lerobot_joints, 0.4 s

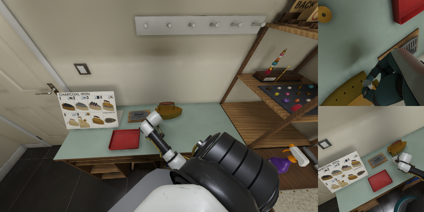R joints 0 7 104 -13 -78 -73, 414 -374 106, 16 -82 -55, 53 54 -65, 5, tips 15 31 124, 16 58 126, 6 44 63, -10 42 56, -22 41 52. Torso joints 458. Base. Camera 53 -55 762, 53 -46 -72, -66 -75 0
{"j1.pos": 0.4, "j2.pos": 6.9, "j3.pos": 104.5, "j4.pos": -13.2, "j5.pos": -77.8, "j6.pos": -72.6, "grip.pos": 5, "thumb_x.pos": 15.0, "thumb_y.pos": 31.1, "thumb_z.pos": 123.8, "index_x.pos": 15.7, "index_y.pos": 58.0, "index_z.pos": 125.7, "middle_x.pos": 6.3, "middle_y.pos": 43.8, "middle_z.pos": 63.3, "ring_x.pos": -10.3, "ring_y.pos": 41.6, "ring_z.pos": 56.4, "little_x.pos": -21.7, "little_y.pos": 40.9, "little_z.pos": 51.5, "t1.pos": 457.7, "forward.pos": 0.0, "left.pos": 0.0, "turn_left.pos": 0.0}

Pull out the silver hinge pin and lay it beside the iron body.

{"j1.pos": -23.0, "j2.pos": 33.1, "j3.pos": 108.9, "j4.pos": 3.5, "j5.pos": -48.4, "j6.pos": -28.2, "grip.pos": 0, "thumb_x.pos": 17.0, "thumb_y.pos": 48.0, "thumb_z.pos": 118.1, "index_x.pos": 18.6, "index_y.pos": 40.9, "index_z.pos": 119.1, "middle_x.pos": 6.3, "middle_y.pos": 44.8, "middle_z.pos": 62.5, "ring_x.pos": -10.3, "ring_y.pos": 43.5, "ring_z.pos": 55.4, "little_x.pos": -21.7, "little_y.pos": 41.9, "little_z.pos": 50.6, "t1.pos": 457.7, "forward.pos": -0.1, "left.pos": 0.0, "turn_left.pos": 0.0}
